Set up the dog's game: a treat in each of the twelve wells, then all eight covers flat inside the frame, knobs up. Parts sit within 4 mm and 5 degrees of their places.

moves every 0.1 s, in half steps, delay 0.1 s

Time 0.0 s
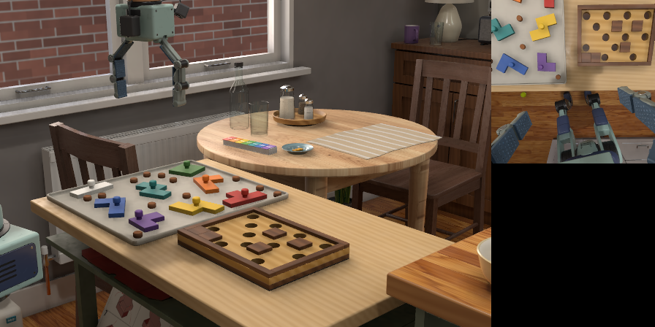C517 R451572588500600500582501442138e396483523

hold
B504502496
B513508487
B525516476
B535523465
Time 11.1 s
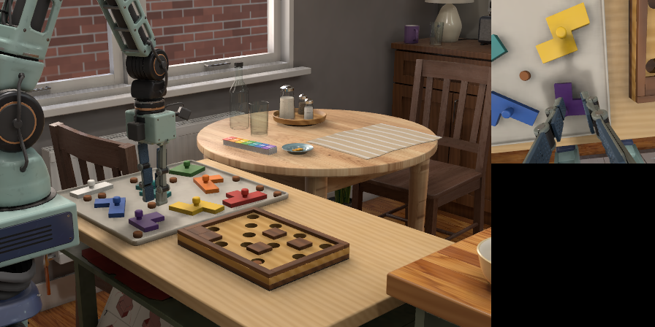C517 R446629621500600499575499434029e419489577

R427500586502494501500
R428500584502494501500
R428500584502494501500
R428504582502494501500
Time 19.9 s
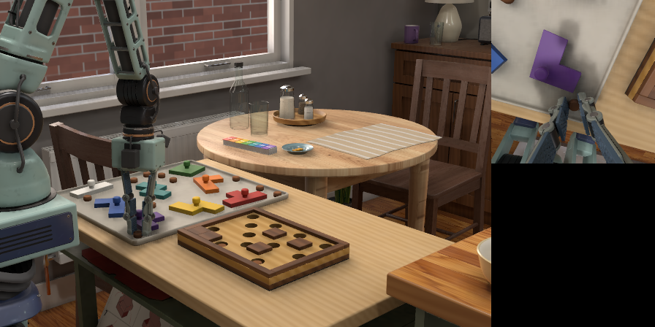C517 R441641601497599490596500473019e426491576

R501486498500500500495
R504472498500498500500
R521456490500492500500
R541446482500486500500
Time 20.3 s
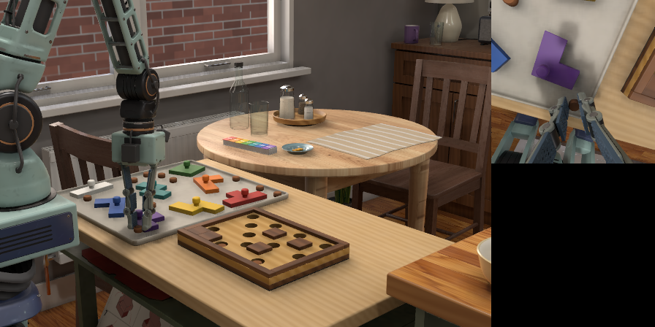C517 R442636601497599490597500475018e423489574

R564456473500478500500
R578476466500472500500
R588490463500468500500
R586498462498468499500
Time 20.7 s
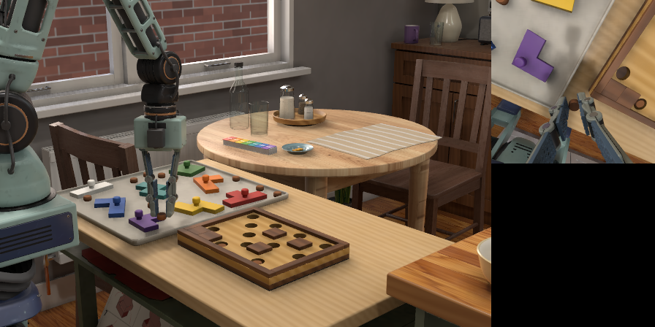C517 R457628595498600490600501492018e420487566

R588500463498468499500
R588500463498468499500
R586500462499468497500
R586500462499468497500
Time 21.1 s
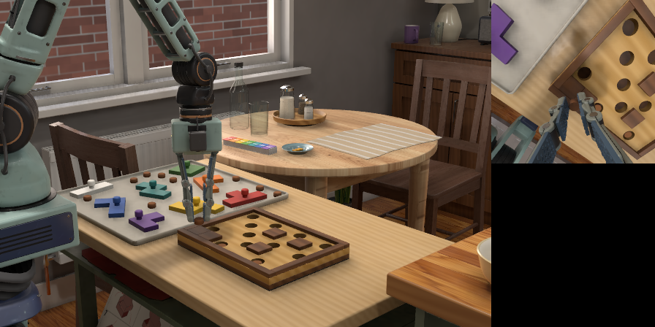C517 R476628586501599490599501517018e429490563

R584504465499470497500
R580510467498472499500
R558514474500478500500
R537514484501486498500
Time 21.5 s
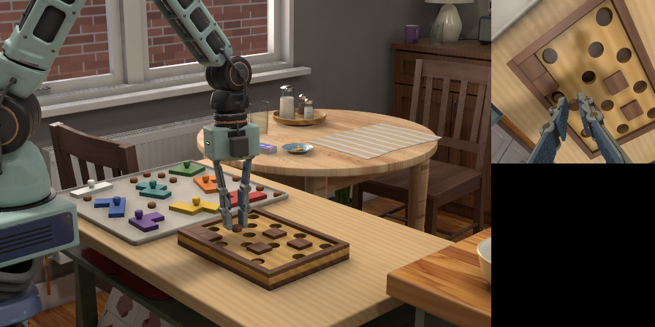C517 R493629579503599490593501538018e438494558

R519508493499492497500
hold
hold
hold
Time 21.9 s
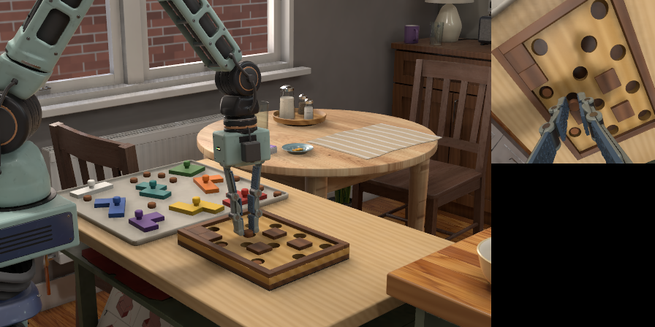C517 R497631577504599490591501542018e442496557

R498510499
R496520499
R497524501501502498500
R498520499
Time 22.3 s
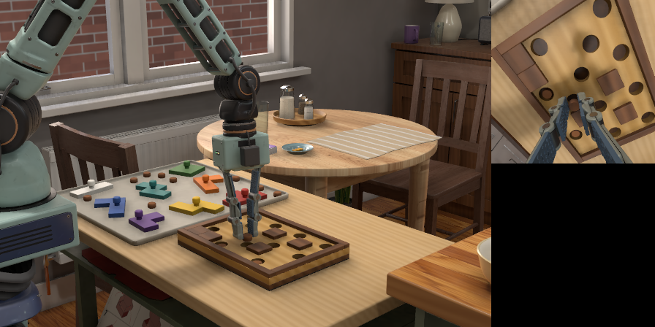C517 R497634577504599490591500542018e443497558

R500512500
R500504500500500500510
R500500500500500500507
hold
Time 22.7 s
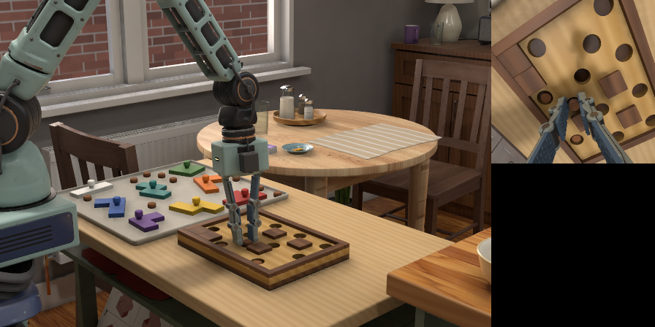C517 R497636577505599490591500542023e445498558

hold
R499498502
R488486511
R472474524500498500500
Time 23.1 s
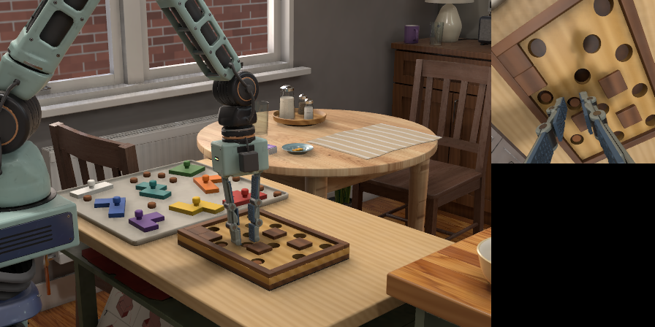C517 R496636577505599490591500541025e444498558

R449470543502498501500
R432476558
R424486567502498501500
R420496569503498502504
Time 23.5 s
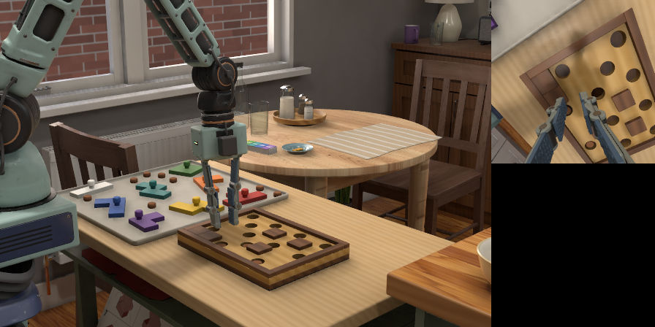C517 R484630588505600491590499543025e436493561

R419500570503498502500
R420500569502498504500
R419500570502498504500
R420500569503498502500
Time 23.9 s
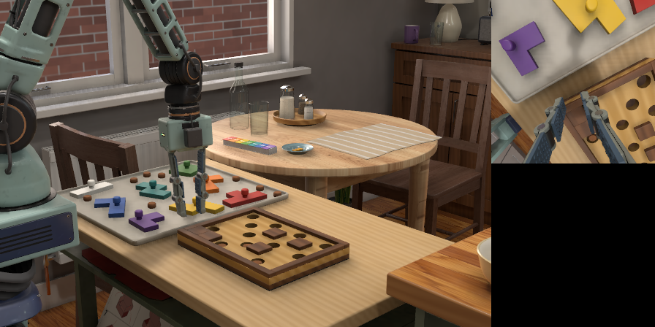C517 R466630603504600493590500544029e429490567

R420500569503498502500
R417502569503498502500
R420502569503498502500
R420500569503498502500
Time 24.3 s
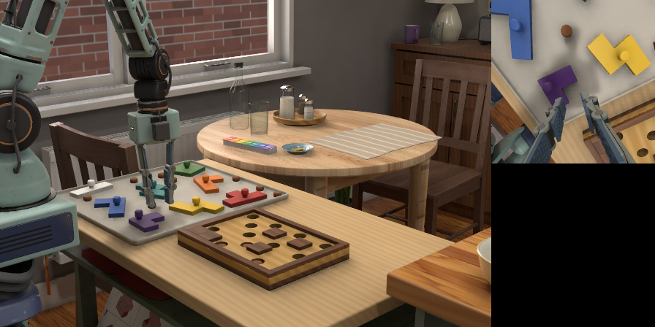C517 R448630618503600495589499545029e424489573

R420500572503498502500
R420500572502496504500
R419500570502496504500
R420500569505498503500e494512537
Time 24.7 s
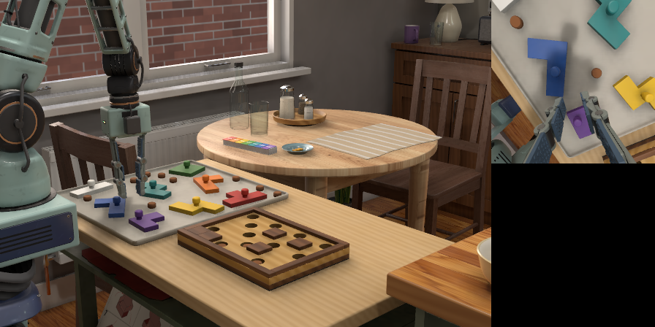C517 R431630633502600496588500547029e421491581

R419502570e495514540
R420504569503498502500
R421514567503498502500
R425524565503498502500
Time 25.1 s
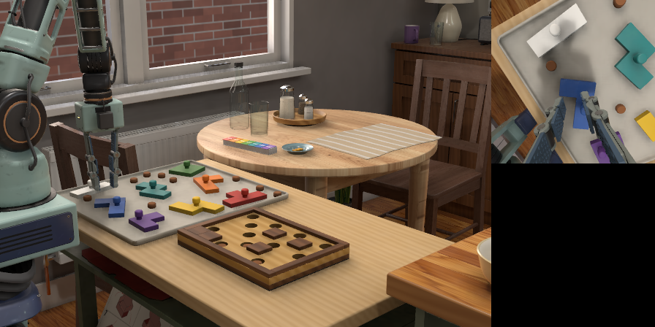C517 R413630649501600498588500548029e419494590

R445528550503498502500
R465522530
R484512513
hold
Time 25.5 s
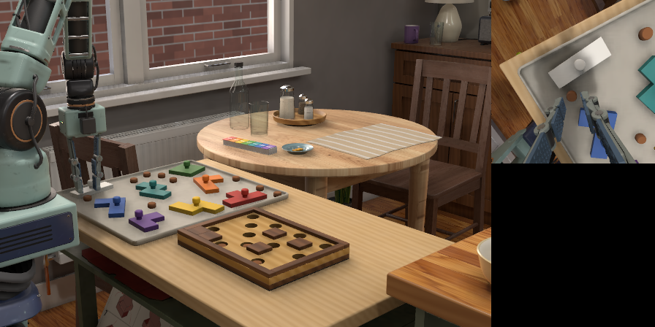C517 R402635658500600499587500549029e416499601

hold
hold
hold
hold
R500508500
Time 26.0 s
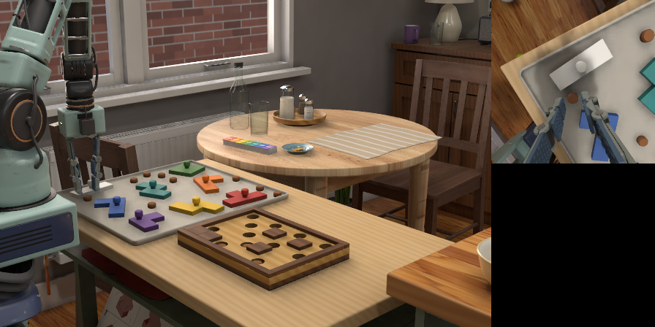C517 R402636658500600500587500549029e416500602

R500518500
R500520500
R500516500
R498510499
